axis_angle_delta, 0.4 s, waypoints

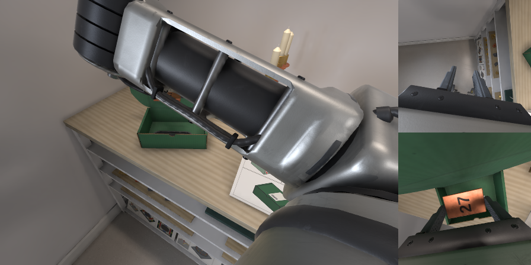R 591 -324 175, 17 -13 -98, -68 -74 -1, 89. L 434 149 225, 38 0 -93, 0 -100 0, 39. Base. Head -40 42. Camera 104 -54 487, 57 -48 -67, -64 -77 0

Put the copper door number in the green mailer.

right position: 2.8 0.1 -5.3; rotation: -0.86 -0.47 0.18 2.1; gripper: 7.9
left position: 0.0 0.0 0.0
base: 0.0 0.0 0.0
head: 0.1 0.0
